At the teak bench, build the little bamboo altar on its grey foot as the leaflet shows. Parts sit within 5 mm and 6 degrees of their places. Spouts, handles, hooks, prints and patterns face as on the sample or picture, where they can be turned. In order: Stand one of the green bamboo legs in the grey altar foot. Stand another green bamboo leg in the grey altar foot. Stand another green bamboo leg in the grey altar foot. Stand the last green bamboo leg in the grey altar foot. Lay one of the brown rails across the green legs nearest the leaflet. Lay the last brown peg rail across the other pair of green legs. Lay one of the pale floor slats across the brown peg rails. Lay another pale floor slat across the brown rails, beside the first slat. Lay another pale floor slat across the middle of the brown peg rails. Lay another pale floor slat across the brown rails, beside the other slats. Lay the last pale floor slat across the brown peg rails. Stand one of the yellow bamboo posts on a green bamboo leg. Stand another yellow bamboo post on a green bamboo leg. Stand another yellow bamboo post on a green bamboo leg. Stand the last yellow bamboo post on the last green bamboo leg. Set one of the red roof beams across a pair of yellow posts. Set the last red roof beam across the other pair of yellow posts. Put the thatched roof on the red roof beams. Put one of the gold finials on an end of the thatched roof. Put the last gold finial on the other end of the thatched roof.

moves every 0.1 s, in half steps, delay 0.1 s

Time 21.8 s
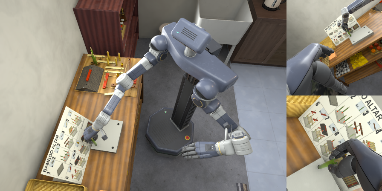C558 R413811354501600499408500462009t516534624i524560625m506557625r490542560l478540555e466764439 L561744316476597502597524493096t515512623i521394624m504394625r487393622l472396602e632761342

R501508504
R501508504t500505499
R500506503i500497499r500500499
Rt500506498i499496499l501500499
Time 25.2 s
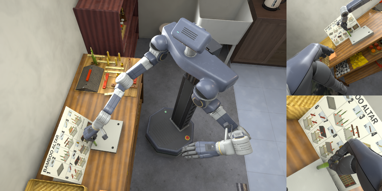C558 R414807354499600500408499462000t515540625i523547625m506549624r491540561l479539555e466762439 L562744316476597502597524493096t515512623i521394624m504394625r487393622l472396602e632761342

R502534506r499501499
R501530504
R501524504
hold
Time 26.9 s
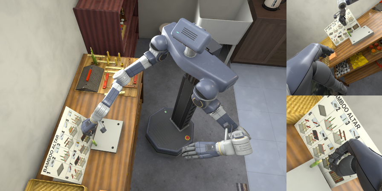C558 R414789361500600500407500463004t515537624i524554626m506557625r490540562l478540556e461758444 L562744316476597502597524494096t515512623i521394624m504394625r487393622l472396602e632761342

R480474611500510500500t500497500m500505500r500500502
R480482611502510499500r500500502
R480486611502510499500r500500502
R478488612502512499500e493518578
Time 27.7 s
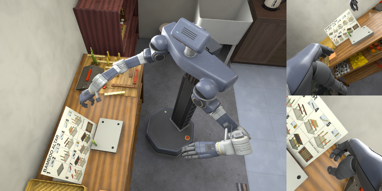C558 R406781408500600500402499479021t515529625i524565626m506565625r490540566l479539559e457769478 L561744316476597502597524493096t515512623i521394624m504394625r487393622l472396602e632761343

R480494611502512499500e513512566
R480494611500512500500e517512562
R480498611500514500500e522514558
R480500611500514500500e522512555
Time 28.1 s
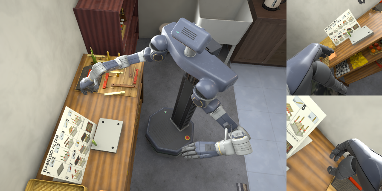C558 R403779432500600500401500488021t515529625i524565626m506565625r490540566l479539559e461772492 L561744316476597502597524493096t515512623i521394624m504394625r487393622l472396602e632761342

R479498609500512500500e524510551
R479500609500512500500e525508550
R480500611500514500500
R480502611502514499500
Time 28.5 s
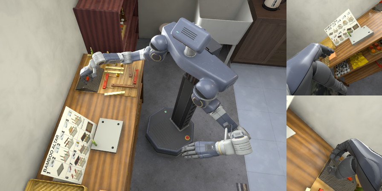C558 R399779456500600500400500498021t515529625i524565626m506565625r490540566l479539559e467775504 L561744316476597502597524493096t515512623i521394624m504394625r487393622l472396602e632761342

R479502609502512499500
R479504609500512500500
R480504611501514502500e526500539
R480506611501514502500e523496538
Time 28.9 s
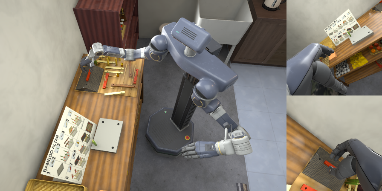C558 R395780480501600500400501507021t515529625i524565626m506565625r490540566l479539559e473776512 L561744316476597502597524493096t515512623i521394624m504394625r487393622l472396602e632761342

R481506609500512500500e521494533
R480506608500512500500e517494528
R479506609501512502500e514492525
R481510609501512502500e513490524
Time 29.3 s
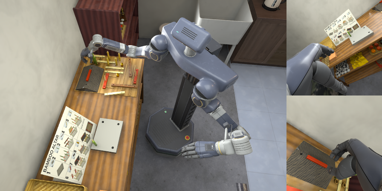C558 R391782504501600500401501517021t515529625i524565626m506565625r490540566l479539559e478775519 L561744316476597502597524493096t515512623i521394624m504394625r487393622l472396602e632761342

R481512609500512500500e510486523
R480514608500512500500e506482522
R480514608501512502500
R480518608501512502500
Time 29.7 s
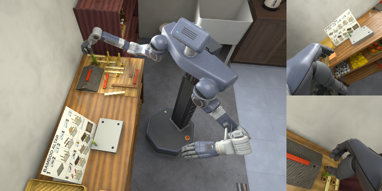C558 R387785527501600500403501526021t515529625i524565626m506565625r490540566l479539559e480771524 L561744316476597502597524493096t515512623i521394624m504394625r487393622l472396602e632761342

R482522606501510502500
R482526604501510502500
R482532598501510502500
R485538577501508502500
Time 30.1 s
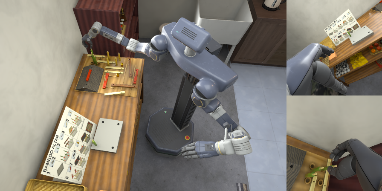C558 R384790551501600500406501534021t515529625i524565626m506565625r490540566l479539559e479766527 L561744316476597502597524493096t515512623i521394624m504394625r487393622l472396602e632761342

R491542553
R497532527501502502500
R499518508
R500506500
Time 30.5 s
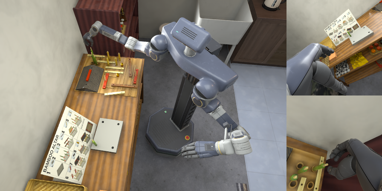C558 R382798564501600500407501537021t515529625i524565626m506565625r490540566l479539559e477763527 L561744317476597502597524493096t515512623i521394624m504394625r487393622l472396602e632761342

R502500499500502500500
R503498500
hold
hold
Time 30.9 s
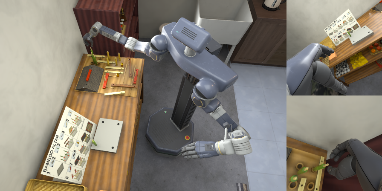C558 R381799564500600500408500538021t515529625i524565626m506565625r490540566l479539559e476763527 L561744317476597502597524493096t515512623i521394624m504394625r487393622l472396602e632761342

hold
R503498497
hold
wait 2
R503504500
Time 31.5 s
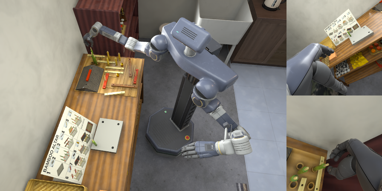C558 R381799563500600500408500538021t515529625i524565626m506565625r490540566l479539559e477764527 L561744316476597502597524493096t515512623i521394624m504394625r487393622l472396602e632761342

R504514499
R504528499
R504538499
R503546500
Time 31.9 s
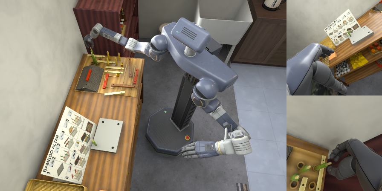C558 R382803563501600500408500538021t515529625i524565626m506565625r490540566l479539559e477765526 L561744316476597502597524493096t515512623i521394624m504394625r487393622l472396602e632761342

R503550500e507514496
R502544499e506510498
R503532500
R503520500
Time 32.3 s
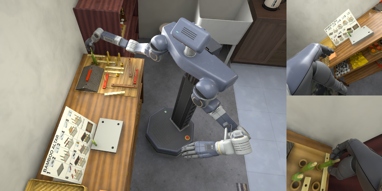C558 R382813563501600500408500538021t515529625i524565626m506565625r490540566l479539559e478768525 L561744317476597502597524493096t515512623i521394624m504394625r487393622l472396602e632761342

R503512500t500505500i500495500m500495500
R500504500t500506500i500494500
R500502500i500494500m500495500
Rt500504499i499498499m500498499
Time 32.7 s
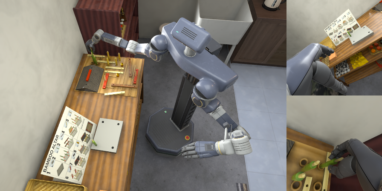C558 R382816563500600500408500538012t515533625i524560626m506561626r490540566l479539559e478769525 L561744316476597502597524493096t515512623i521394624m504394625r487393622l472396602e632761342

R503498500t501508497i499496498m500496498r500500498l500500498
Rt501509497r500500497
Ri499495499l501500497
Rt500508498m499496499r500500497
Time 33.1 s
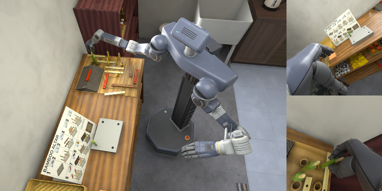C558 R382816563500600500408500538009t515535624i524559625m507560625r490540564l479539558e478769525 L561744317476597502597524493096t515512623i521394624m504394625r487393622l472396602e632761342

Rr500500497l501501498
Rl500500498
R503490500r500500497l500500498
R503476500
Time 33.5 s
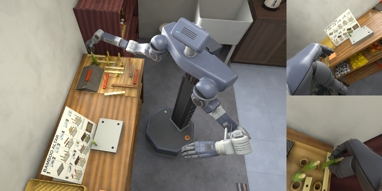C558 R382816563500600500408500538009t515536624i524559625m506559625r490540561l479540555e478769525 L561744317476597502597524493096t515512623i521394624m504394625r487393622l472396602e632761342

R501448502t501507498i499496499r500501497l500501498
R501420502t501506498i499497499m500497499l500501498
R503400500m500498499
R503390500500498500500t501505499i500497499r500501499l500501499
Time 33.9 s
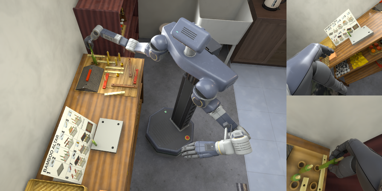C558 R382803563500600500408500538009t515535624i523559626m506559625r490541558l478541553e478766526 L561744317476597502597524493096t515512623i521394624m504394625r487393622l472396602e632761342

R505388496r500502500
R507390486e492456515
R514406458498496501500e501476513
R526428429498494501500
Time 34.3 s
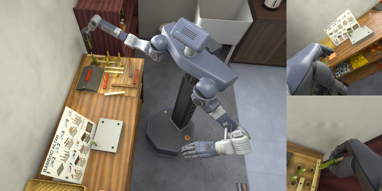C558 R383780561500600500407500537009t515535624i524559625m506559625r490542558l478541552e476758530 L561744317476597502597524493096t515512623i521394624m504394625r487393622l472396602e632761342

R534454409497494500500t500504498
R536470399497494500500t500504499l501500501
R535482395497494500500i499498499m501499499r500499501l501499501
R537492393494492500500t501505499i499497499m501498499e507532486
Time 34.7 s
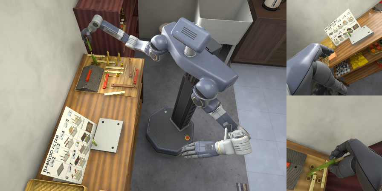C558 R388770540499600499406499533009t515535624i524559625m506559625r490543558l479541552e478762529 L561744316476597502597524493096t515512623i521394624m504394625r487393622l472396602e632761342

R537498393493492501500t501506498m500498499e507530486
R538500395493492501500r499501499
R538504392492492499500l500501499
R538506392492492499500t501506498i499496499m500497499
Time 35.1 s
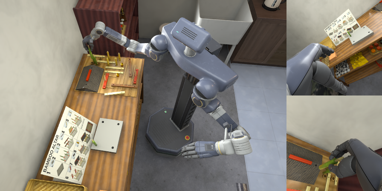C558 R395769517498600495404499527009t515536624i524559625m506559625r490542558l479540553e479769526 L561744316476597502597524493096t515512623i521394624m504394625r487393622l472396602e632761342

R537508393490492501500t501507498m500496499r500500499e498528473
R535510395491492502500t501508498i499495499r500500498l500500499e498524473
R537512396493492501500i499495498e495524470
R537512396493492501500r500501499e494522466
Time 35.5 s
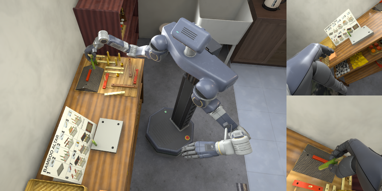C558 R402771493496599489402499522008t515536624i524559626m506559625r490542557l478541552e479775520 L561744316476597502597524493096t515512623i521394624m504394625r487393622l472396602e632761342

R535514395492492499500t501506498i499496498e492520464
R537514396494492500500i499497499m500498499e488516462
R537516396497490500500t501505498e487514461
R537516396497490500500t501506498e486512459
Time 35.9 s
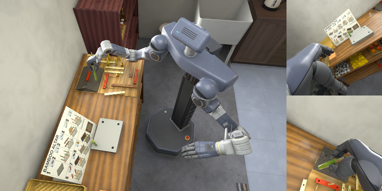C558 R409775469497599485401499516009t515535624i523559625m506559625r490543556l478541551e477780512 L561744316476597502597524493096t515512623i521394624m504394625r487393622l472396602e632761342

R537518396497492500500t501507498i499496498m500497498e483508456
R535518397500492500500t501508498i499495498e480504453
R534518396503492500500e476500449
R535520395504492499500m500497499l500501500e474496446
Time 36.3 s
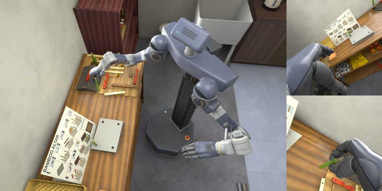C558 R416779446498599485400499510008t515536624i523559625m506559624r490543556l478541551e473781503 L561744316476597502597524493096t515512623i521394624m504394625r487393622l472396602e632761342

R537522396504490499500e474494443
R535520397506490500500e474490437
R535520397506492500500e478488432
R535522397506492500500e481484426
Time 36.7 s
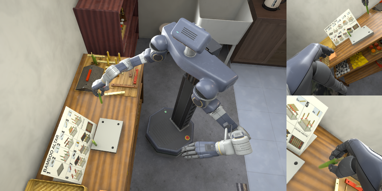C558 R422783423499599489400499503008t515536624i523559625m506559625r490543556l478542551e467780490 L561744316476597502597524493096t515512623i521394624m504394625r487393622l472396602e632761342

R535524397508492501500e484484424
R535524397508492501500e488482420
R535526397507492502500e494480417
R535526397506494500500e500480418
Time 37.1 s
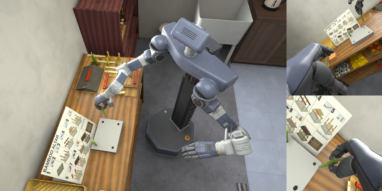C558 R429789400500600495400500497008t515536624i523559625m506559625r490543556l478542551e462776474 L561744316476597502597524493096t515512623i521394624m504394625r487393622l472396602e632761342

R534526399504494502500e507480417
R535528400504492502500e513478417
R535530400503492500500
R535530400503494500500
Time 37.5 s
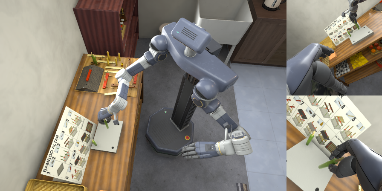C558 R436795377499600500400499492008t515536624i523559625m506559625r490543556l478542551e463772456 L561744316476597502597524493096t515512623i521394624m504394625r487393622l472396602e632761342

R533532402501494502500
R532534406501494502500
R526536424500496500500
R519532446497496500500
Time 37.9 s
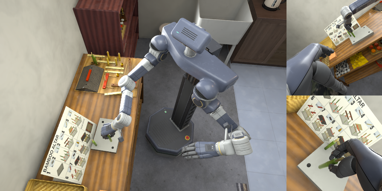C558 R442803355499600503401499488008t515536624i523559625m506559625r490543556l478542551e470767437 L562744316476597502597524493096t515512623i521394624m504394625r487393622l472396602e632761342

R509524471
R504512489
R502504499
hold
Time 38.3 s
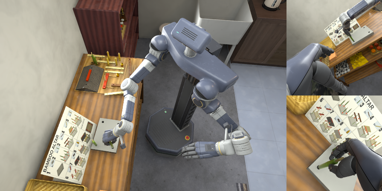C558 R444808348499600502401499486008t515536624i523559625m506559625r490543556l478542551e474765431 L561744316476597502597524493096t515512623i521394624m504394625r487393622l472396602e632761342

hold
hold
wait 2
R498498507501500502500
hold
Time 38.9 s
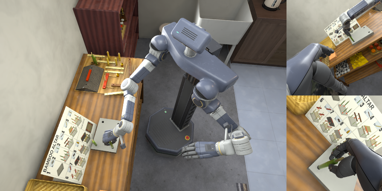C558 R444808348499600501401499486008t515536624i523559625m506559625r490543556l478542551e475766431 L561744316476597502597524493096t515512623i521394624m504394625r487393622l472396602e632761342

R498500504500500500500
R500500503
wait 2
R503500503
R503502503t500508498i500496499
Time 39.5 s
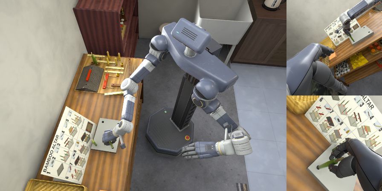C558 R443808349499600502401499486008t515536624i523559625m506559625r490543556l478542551e474766431 L561744316476597502597524493096t515512623i521394624m504394625r487393622l472396602e632761342

R501506504497500500500
R500510503e497500503
R500514503
R500512503
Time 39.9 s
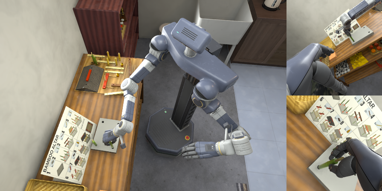C558 R444810349499600501401499486008t514536624i524559625m506559625r490543556l478542551e474766431 L562744316476597502597524493096t515512623i521394624m504394625r487393622l472396602e632761342

R503512503
R503510503t501506498
R501508504
R501508504i499497499
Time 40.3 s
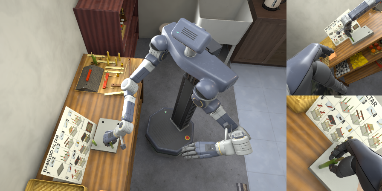C558 R444812349499600501401499486008t514536624i524559625m506559625r490543556l478542551e475767432 L562744316476597502597524493096t515512623i521394624m504394625r487393622l472396602e632761342

hold
Rt501507498i499496499
R498504504t501508498
hold
